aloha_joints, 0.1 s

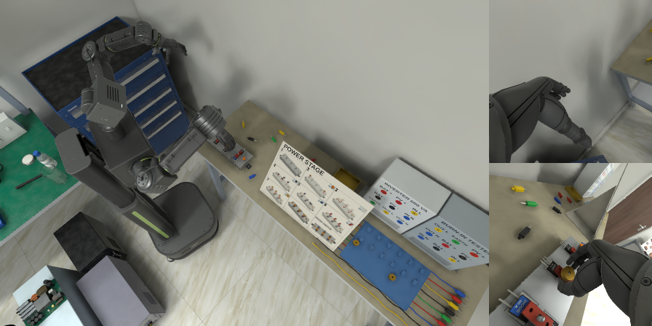R joints 120 4 -136 109 98 -77 161, 447 -95 68, -1 0 -100, 33 -94 0, 34, tips 12 16 104, 18 63 105, 3 63 105, -11 63 102, -23 65 91. L joints 147 78 -117 119 90 -81 40, 448 331 312, 0 0 -100, -100 0 0, 81, tips 13 10 103, 18 -89 104, 3 -90 105, -11 -90 102, -24 -88 86. Torso joints 675. Base. Camera 174 -779 1211, 21 42 -88, 83 -56 -7
[2.563, 1.359, -2.050, 2.074, 1.567, -1.414, 0.697, 1.00, 0.013, 0.010, 0.103, 0.018, -0.089, 0.104, 0.003, -0.090, 0.105, -0.011, -0.090, 0.102, -0.024, -0.088, 0.086, 2.095, 0.064, -2.376, 1.906, 1.702, -1.349, 2.812, 0.43, 0.012, 0.016, 0.104, 0.018, 0.063, 0.105, 0.003, 0.063, 0.105, -0.011, 0.063, 0.102, -0.023, 0.065, 0.091, 0.675, 0.000, 0.000, 0.000]

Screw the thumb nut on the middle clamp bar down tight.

[2.564, 1.360, -2.050, 2.074, 1.567, -1.414, 0.697, 1.00, 0.013, 0.010, 0.103, 0.018, -0.089, 0.104, 0.003, -0.090, 0.105, -0.011, -0.090, 0.102, -0.024, -0.088, 0.086, 2.103, 0.067, -2.371, 1.909, 1.707, -1.353, 2.808, 0.43, 0.012, 0.016, 0.104, 0.017, 0.063, 0.105, 0.003, 0.063, 0.105, -0.011, 0.063, 0.102, -0.023, 0.065, 0.091, 0.675, 0.000, 0.000, 0.000]
